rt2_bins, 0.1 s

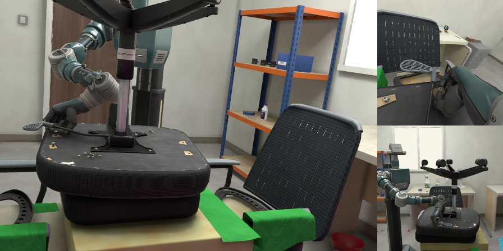R 605 66 821, 42 -2 -91, 12 -99 8, 4, tips 18 33 105, 19 60 108, 7 44 74, -10 41 67, -22 40 60. Camera 1526 888 1144, -91 -37 -21, -40 91 11

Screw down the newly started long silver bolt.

0 128 128 128 128 128 128 249 125 129 128 130 127 128 128 128 128 128 128 128 128 128 128
